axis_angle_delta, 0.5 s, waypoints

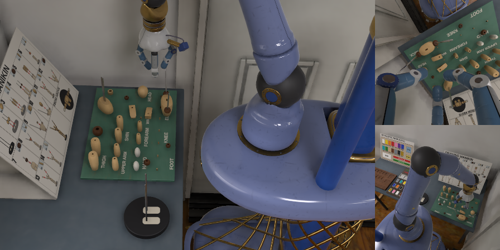R 357 -239 221, -1 0 -100, 85 52 -1, 28, tips 0 -27 145, 17 10 145, -17 10 145. Base. Camera 315 808 1160, -4 -66 -75, -100 1 5

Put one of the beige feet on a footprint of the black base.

position: 4.7 -1.8 -9.1; rotation: -0.02 -0.02 -1.00 33.5; gripper: 3.5; thumb: 0.0 0.1 0.1; index: 0.5 0.3 0.2; middle: -0.5 0.3 0.2
